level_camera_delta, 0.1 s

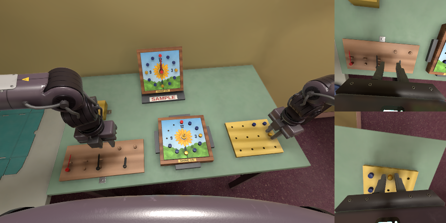R 445 632 309, 0 100 0, 31 0 -95, 24. L -217 547 226, 0 100 0, 99 0 10, 32. Base. Head 0 56. Camera 658, 0 83 56, 100 0 0

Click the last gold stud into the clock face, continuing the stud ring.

R500500500500500500476 L500500500 B500500500
